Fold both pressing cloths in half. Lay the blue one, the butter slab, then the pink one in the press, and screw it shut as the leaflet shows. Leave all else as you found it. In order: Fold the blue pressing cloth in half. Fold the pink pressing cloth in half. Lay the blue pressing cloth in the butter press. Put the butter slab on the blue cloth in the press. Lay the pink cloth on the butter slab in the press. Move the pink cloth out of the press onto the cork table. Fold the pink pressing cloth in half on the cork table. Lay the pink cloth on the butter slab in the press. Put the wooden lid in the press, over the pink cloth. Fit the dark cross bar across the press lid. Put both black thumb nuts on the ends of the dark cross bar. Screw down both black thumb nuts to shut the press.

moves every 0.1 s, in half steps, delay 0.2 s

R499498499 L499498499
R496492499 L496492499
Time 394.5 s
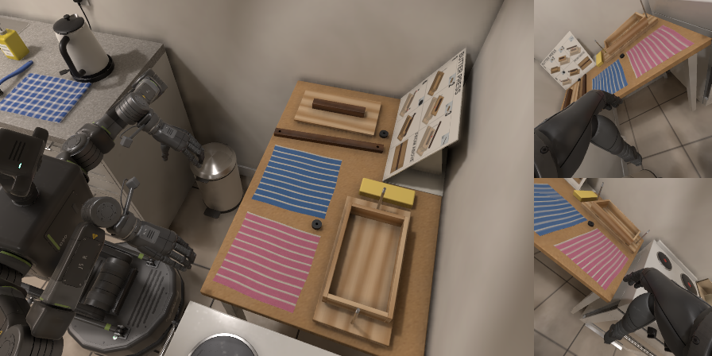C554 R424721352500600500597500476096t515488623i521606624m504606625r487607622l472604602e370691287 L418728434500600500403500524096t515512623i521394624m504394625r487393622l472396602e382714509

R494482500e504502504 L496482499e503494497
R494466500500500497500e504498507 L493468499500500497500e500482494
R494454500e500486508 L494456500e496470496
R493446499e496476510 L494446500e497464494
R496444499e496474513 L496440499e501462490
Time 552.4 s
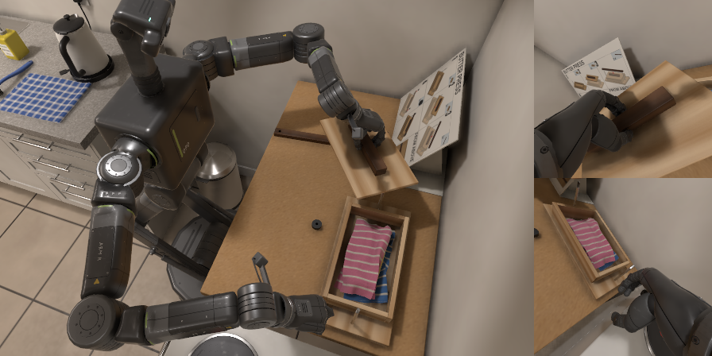C554 R510724310500600500599500516040t515519624i523574626m506574625r490540566l478539560e409681298 L560710425500600501403500477026t516472624i524431625m506431625r490458556l478459551e521672498

L503490414500520500500e502494429
L503488414499520499500e499494429
L503490414499520499500e495494431
L503488414499522499500e492494428
L503488414499522499500e488492429
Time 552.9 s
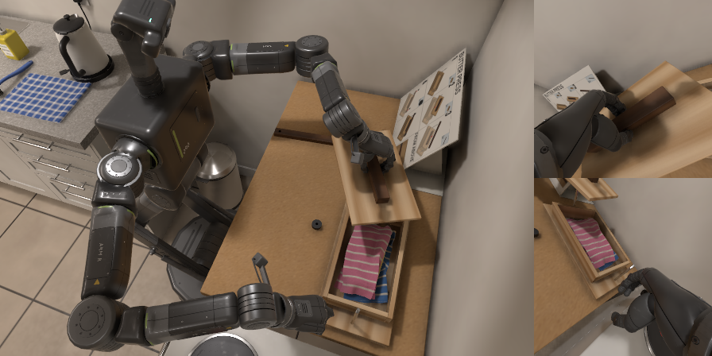C554 R510725310500600500599500516040t515519624i523574626m506574625r490540566l478539560e409682298 L561709402500600501400500495026t516472624i524431625m506431625r490458556l478459551e523670480

L502488415499522499500e485494430
L503486414499522499500e480494422
L503488414499520499500e475496420
L503488414499520499500e469494417
Re501496499 L500492414499522499500e461494417
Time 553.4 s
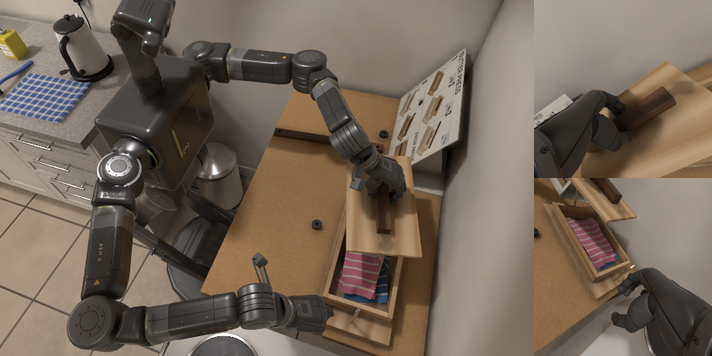C554 R510725310500600500599500516040t515519624i523574626m506574625r490540566l478539560e409682298 L563708379500600501401500514026t516472624i524431625m506431625r490458556l478459551e519669462

L496496415499522499500e456496410
L482506430499518499500e461504428
L465528455497514500500e481520468
L460546481497508500500e499528499
L470558499e506532506
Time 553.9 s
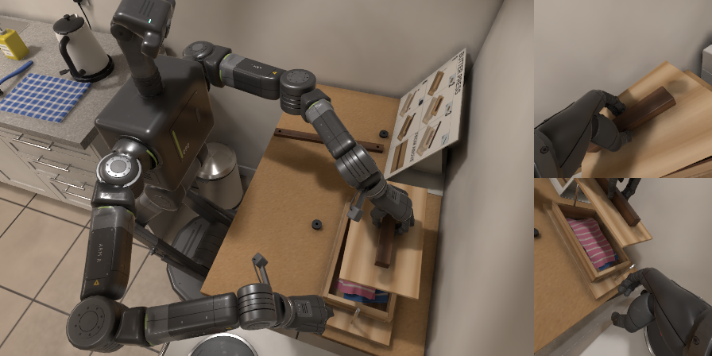C554 R510725310500600500599500516040t515519624i523574626m506574625r490540566l478539560e409681298 L561709358500600501405500531026t516472624i524431625m506431625r490458556l478459551e510668441

L482564507500500500500e503536503
L492564506e499536499
L496556501e494532494
L497546503t504472490i498515496m500515494e494526494
L497526503e496516496
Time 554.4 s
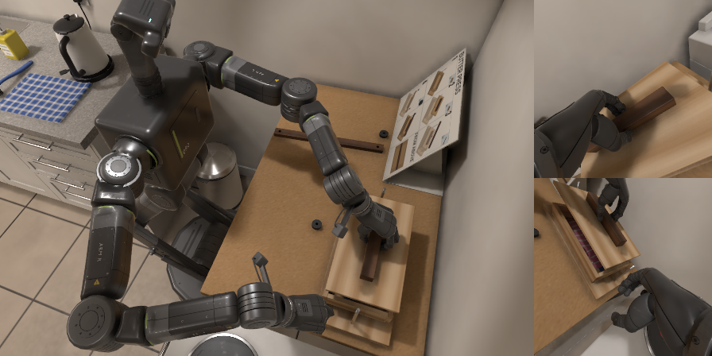C554 R510724311500600500599500516040t515519624i523574626m506574625r490540566l478539560e409681298 L556726357500600501406500534026t516472624i524431625m506431625r490458556l478459551e511677442

L499508504e497506497
Le497500494
hold
hold
hold
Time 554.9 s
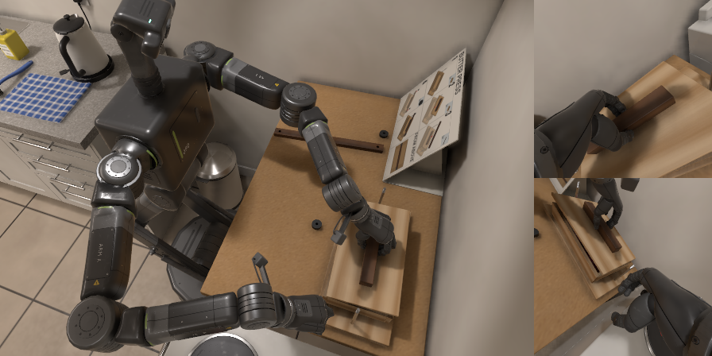C554 R510724310500600500599500516040t515519624i523574626m506574625r490540566l478539560e409681298 L556732356500600501406500534026t517473624i524431625m507432625r490458556l478459551e510681442

hold
L497492506
L496492507
hold
Lt501471489
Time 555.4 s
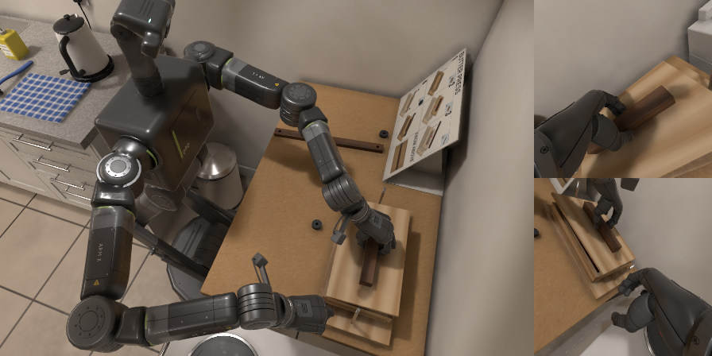C554 R510724310500600500599500516040t515519624i523574626m506574625r490540566l478539560e409681298 L556732357500600501406500534026t517473624i524431625m507432625r490458556l478459551e510681442

hold
hold
L497494503499502499500
L497498503497504500500
L499502504497506500500
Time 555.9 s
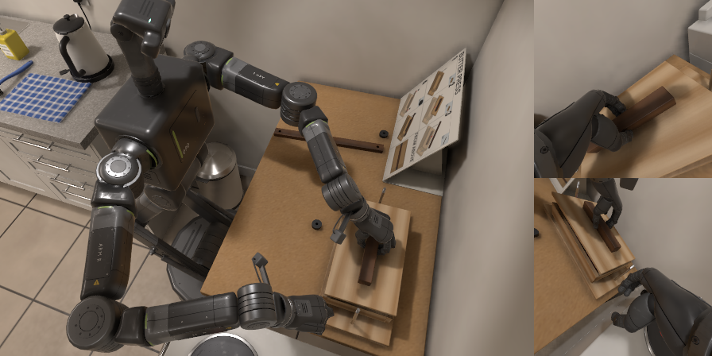C554 R510724310500600500599500516040t515519624i523574626m506574625r490540566l478539560e409681298 L556732357500600500406500534026t516472624i523431625m507431625r490458556l478459551e511681443

L497504506496506501500
L497506506497506500500
L499506504
L499504501
L499504501
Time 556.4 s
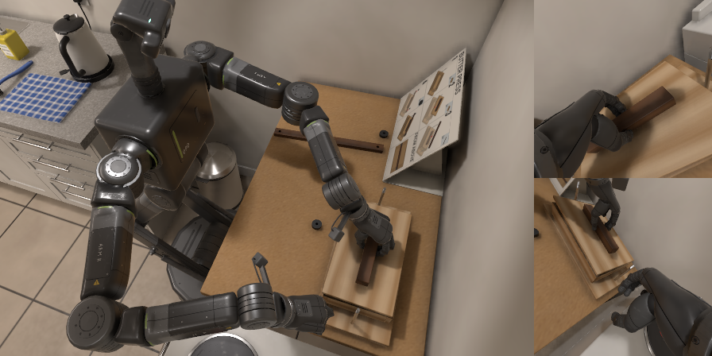C554 R510724310500600500599500516040t515519624i523574626m506574625r490540566l478539560e409681298 L556735357500600498408500538026t516472624i523431625m507431625r490458556l478459551e512683445

L497506503
L499508504
L499512504
L500506503
L497506503
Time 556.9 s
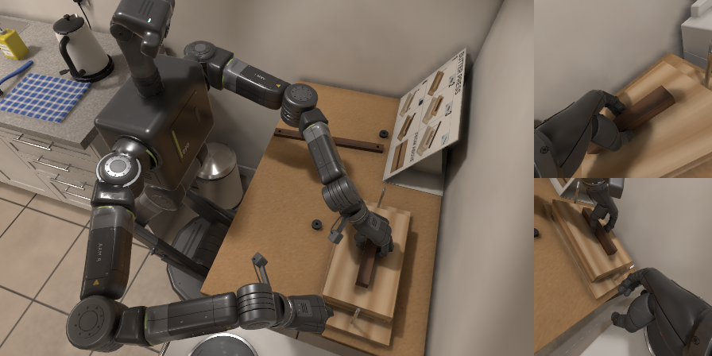C554 R510724310500600500599500516040t515519624i523574626m506574625r490540566l478539560e409681298 L556737357500600498408501538026t516473624i523431625m507432625r490458556l478459551e512684445

L497494503
hold
hold
hold
hold
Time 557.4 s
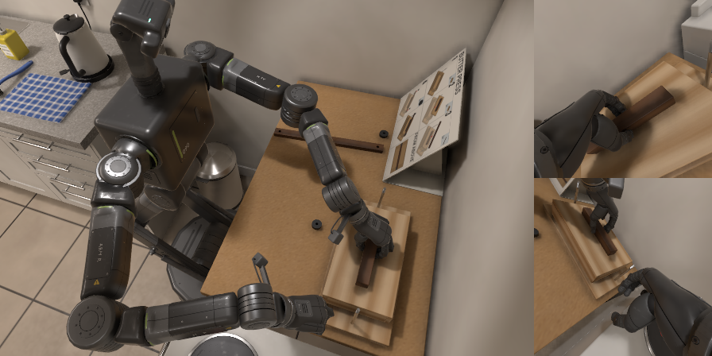C554 R510725310500600500599500516040t515519624i523574626m506574625r490540566l478539560e409681298 L556737357500600498408500538026t516472624i523431625m507432624r490458556l478459551e511685445

hold
L497498503t501481494i499510498m499509497
Lt500495499i500502499m500502499
Lt500501500i500499500m500499500
Lt500502500i500499500m500499500
Lt500502500i500499500m500499500
Lt500502500i500498500m500498500
Lt500507500i500495500m500495500r500501502l500501501
Lt499506500m500495500r500503503l501502505
